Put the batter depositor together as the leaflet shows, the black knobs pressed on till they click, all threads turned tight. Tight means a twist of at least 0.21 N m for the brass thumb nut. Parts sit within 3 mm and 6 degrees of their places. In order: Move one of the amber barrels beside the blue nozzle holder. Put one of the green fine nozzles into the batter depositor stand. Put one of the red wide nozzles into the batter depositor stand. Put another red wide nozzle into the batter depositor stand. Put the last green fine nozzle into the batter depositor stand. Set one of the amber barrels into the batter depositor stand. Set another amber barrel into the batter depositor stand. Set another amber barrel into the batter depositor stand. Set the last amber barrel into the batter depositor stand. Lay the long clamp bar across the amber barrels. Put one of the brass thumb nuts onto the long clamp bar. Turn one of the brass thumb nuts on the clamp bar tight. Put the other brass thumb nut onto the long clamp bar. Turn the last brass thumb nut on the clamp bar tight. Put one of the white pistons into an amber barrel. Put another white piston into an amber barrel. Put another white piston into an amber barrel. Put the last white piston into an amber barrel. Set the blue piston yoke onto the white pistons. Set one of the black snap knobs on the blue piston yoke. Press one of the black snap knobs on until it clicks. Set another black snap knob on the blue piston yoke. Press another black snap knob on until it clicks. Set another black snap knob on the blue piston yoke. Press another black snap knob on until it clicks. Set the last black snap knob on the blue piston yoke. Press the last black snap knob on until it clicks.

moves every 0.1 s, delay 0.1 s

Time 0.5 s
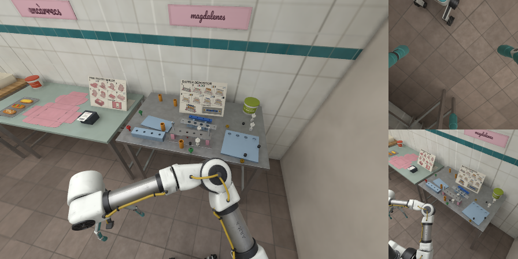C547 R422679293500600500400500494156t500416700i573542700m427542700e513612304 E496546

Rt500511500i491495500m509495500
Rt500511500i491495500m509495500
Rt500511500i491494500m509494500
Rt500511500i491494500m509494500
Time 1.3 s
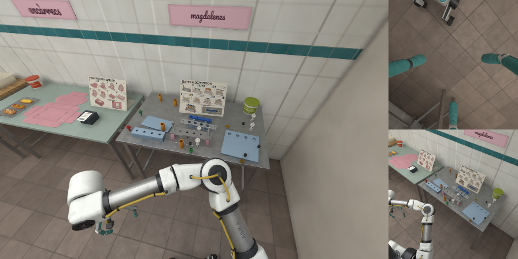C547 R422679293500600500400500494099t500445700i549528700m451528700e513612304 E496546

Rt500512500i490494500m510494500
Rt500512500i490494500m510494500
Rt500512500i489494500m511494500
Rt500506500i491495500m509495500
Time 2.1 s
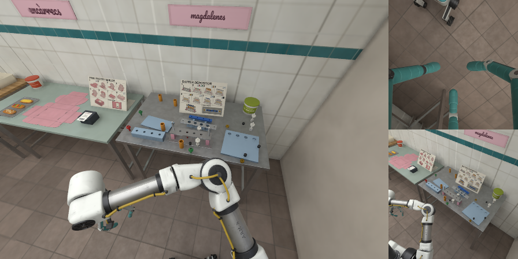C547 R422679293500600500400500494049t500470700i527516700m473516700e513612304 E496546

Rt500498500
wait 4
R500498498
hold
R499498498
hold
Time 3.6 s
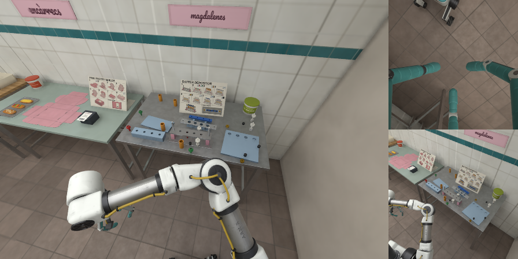C547 R422679292500600500400500494049t500469699i527515700m473515700e513611304 E496546

R500478498501500500500e497504507
R500471498e496497504
R500465497e496491501
R500465498e497488500
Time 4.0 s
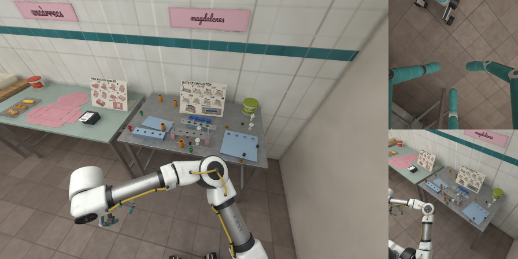C547 R421678297500600500400500494049t500469699i527515700m473515700e511618310 E496546

R500468499e497485499
R500471500e498484499
R499471500e498483499
R500472499e498482499
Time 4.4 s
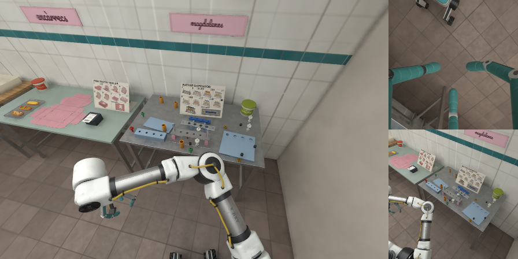C547 R421677303500600501400500494049t500469699i527515700m473515700e510622316 E496546

R500472499e498482499
R500472499e498483499
R500474499e498484500
R500474499e498484500
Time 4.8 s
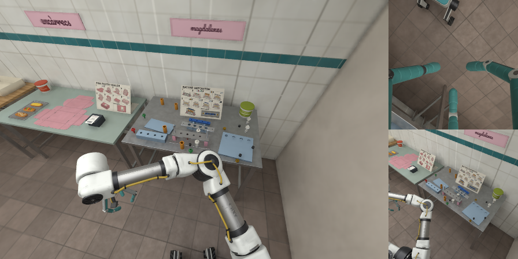C547 R421677308500600501400500494049t500469699i527515700m473515700e509625321 E496546

R499475499e498484500
R499475499e498484500
R500475499499500500500e497485501
R500475499e498486502
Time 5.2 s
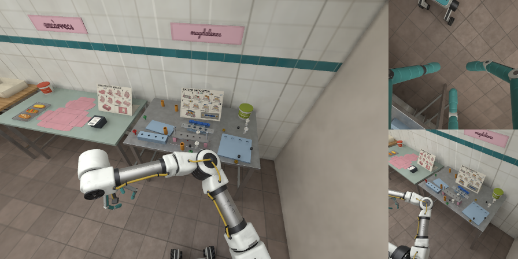C547 R421677311500600501400500494049t500469699i527515700m473515700e508628323 E496546

R500479499e498488503
R500485499e496493502
Re497500502
hold
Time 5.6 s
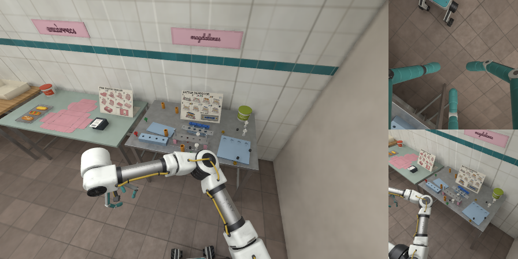C547 R420678312500600500400500494049t500469699i527515700m473515700e508633325 E496546

hold
hold
E500501
E502514
E506540
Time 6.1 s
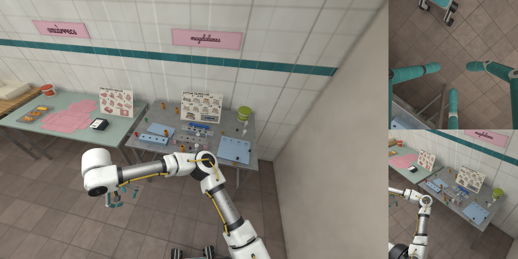C547 R420679312500600500400500494049t500469699i527515700m473515700e507634326 E496546

E511568
E513583
E512574
hold
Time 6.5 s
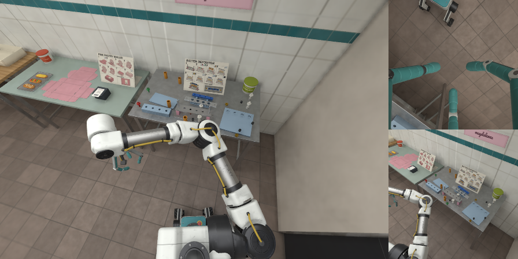C560 R424674318500600500400500498049t500469699i527515700m473515700e511630329 E498559

hold
hold
hold
hold
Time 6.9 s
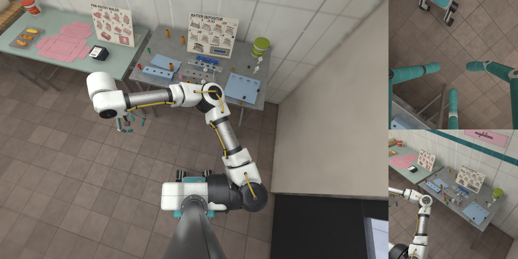C569 R426672323500600500400500500049t500469699i527515700m473515700e513627331 E500568

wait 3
R499500501501500500500
R497501504502501502500
R494503508504501503500
R491505513506501505500
R488507519508501507500e507501503
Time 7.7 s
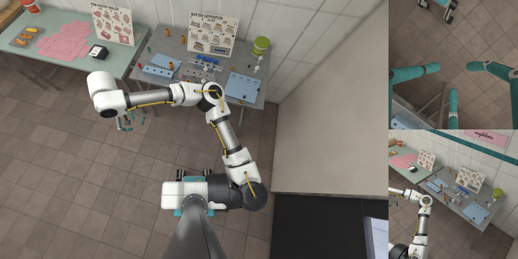C569 R425672325498600501400498501049t500469699i527515700m473515700e514627332 E500569

R485508525510501509500e510501504
R482508530513501512500e513500505
R480508534515500513500e514500505
R478507538518498515500e517501506
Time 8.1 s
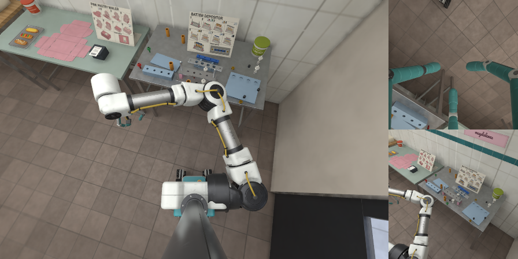C569 R420675333490599512401489502050t500469699i527515700m473515700e516628332 E500569

R477505541519496516500e519503507
R476503541521493517500e520502507
R476501539523490517500e524504508
R475499534524487517500e524502507
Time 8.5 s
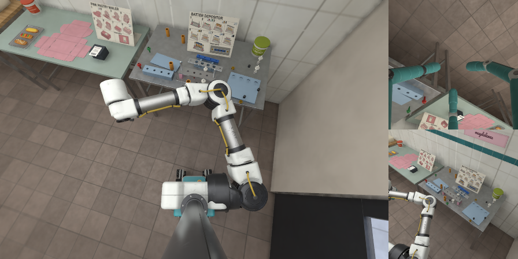C569 R412676348473591530404473495050t500469699i527515700m473515700e521628334 E500569

R476498527525483517500e527505508
R477496519526479516500e530505508
R479490511527475516500e532506508
R483479507528473516500e535505507
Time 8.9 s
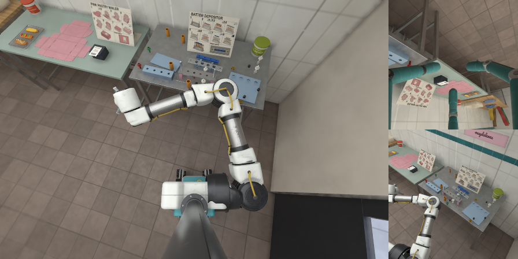C569 R402675360451573547413461470050t500469699i527515700m473515700e529628336 E500569

R488468502529471516500e540507507
R494462496530470515500e543507506
R502461489532469513500e547509505
R515460491533469511500e555510503
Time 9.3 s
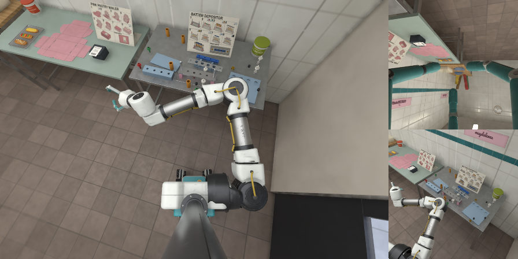C569 R396665362425547547435464433050t500469699i527515700m473515700e540629338 E500569

R534460503533472510500e567513500
R552462517532476508500e577517496
R566469523531478505500e582518490
R569476520529479503500e579521486
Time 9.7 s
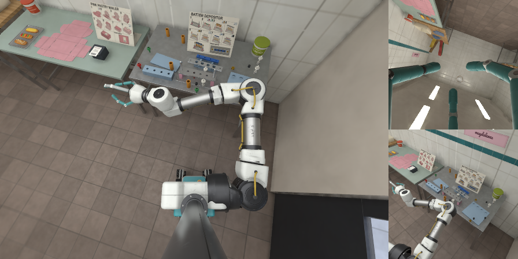C569 R403650361409523533463488408050t500469699i527515700m473515700e560632338 E500569

R566484513523480501500
R562495508517481498500e558527484
R562511507512483493500e550528483
R566529511510486487500e545529482
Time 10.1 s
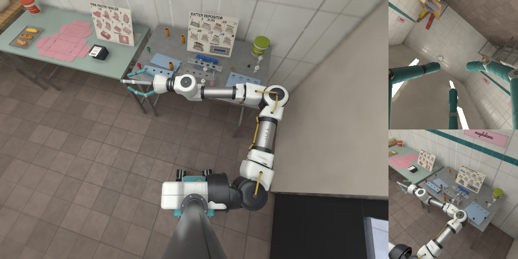C569 R423643365402513517485514402050t500469699i527515700m473515700e582637333 E500569

R573547517507489481500e545528481
R580561523505494475500e541526479
R589572528502498471500e539524478
R597579531499502467500
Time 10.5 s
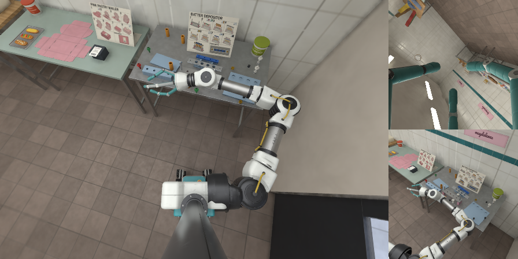C569 R446657368404529506501525403050t500469699i527515700m473515700e596646327 E500569

R606581533496506465500
R613579531494509464500
R619576527492513464500
R622570523491515464500
